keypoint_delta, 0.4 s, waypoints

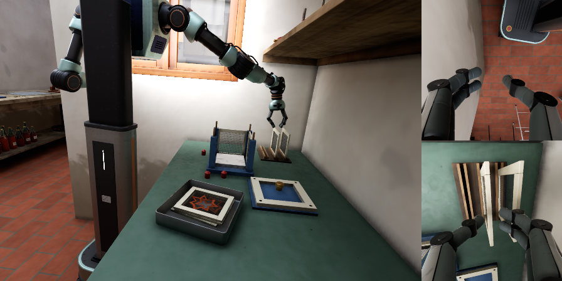R 405 246 1245, 17 99 -1, 98 -17 -8, 23, tips 0 -21 146, 12 19 146, -12 19 147. L -571 233 1363, -2 100 3, -15 2 -99, 32, tips 0 25 145, 12 -24 147, -12 -24 147. Base. Camera 437, 2 28 96, 100 -7 0

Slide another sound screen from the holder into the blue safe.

R500505500507499500493501501t500506499i500496499m500495499 L500500500499500496501500505t500500500i500500500m500500500
